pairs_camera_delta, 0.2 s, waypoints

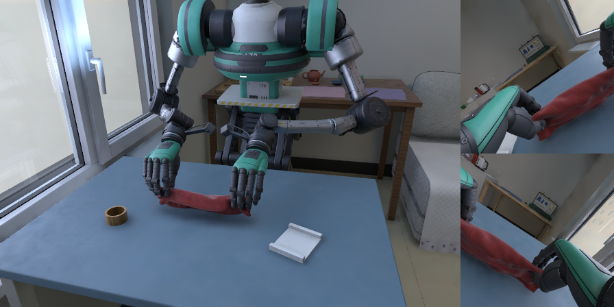R -162 97 869, -1 100 -3, -29 -4 -96, 5, tips 15 35 124, 21 54 126, 4 55 124, -13 50 122, -27 51 109. L 17 117 813, -17 99 2, 29 2 96, 6, tips 15 -31 125, 21 -52 126, 4 -52 126, -12 -48 122, -28 -49 109. Base. Camera 478, -3 -92 -39

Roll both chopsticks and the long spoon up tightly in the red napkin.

R: position x=+4 y=+6 z=+16 rotation rx=+1.0 ry=+0.1 rz=-0.3 grip=-5 thumb thumb_x=+1 thumb_y=+7 thumb_z=-2 index index_x=+0 index_y=-5 index_z=-2 middle middle_x=+0 middle_y=-1 middle_z=+0 ring ring_x=+0 ring_y=+1 ring_z=+0 little little_x=+0 little_y=+0 little_z=+0 | L: position x=+4 y=+6 z=+15 rotation rx=+0.7 ry=-0.4 rz=-0.4 grip=-5 thumb thumb_x=+1 thumb_y=-11 thumb_z=-3 index index_x=+0 index_y=+5 index_z=-2 middle middle_x=+1 middle_y=+4 middle_z=-2 ring ring_x=+0 ring_y=+1 ring_z=+0 little little_x=+0 little_y=-1 little_z=+0 | base forward=+0 left=+0 turn_left=+0.0
